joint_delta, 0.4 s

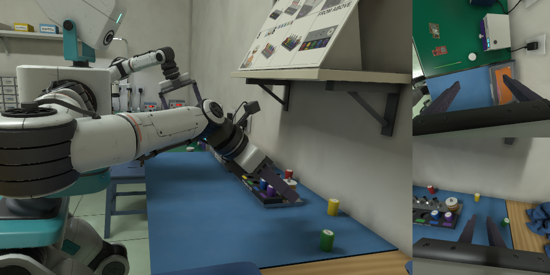R joints 113 95 -113 130 -130 57 54, 498 -423 83, 76 -10 -64, -14 -99 0, 31. L joints 121 56 -96 116 97 -87 -38, 465 222 169, 37 -6 -93, 92 -13 37, 128. Torso joints 208. Base. Camera 111 -880 326, 37 91 -21, 93 -37 4

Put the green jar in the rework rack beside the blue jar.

R546572483429580460341504 L501499500500500499500500 B500500500
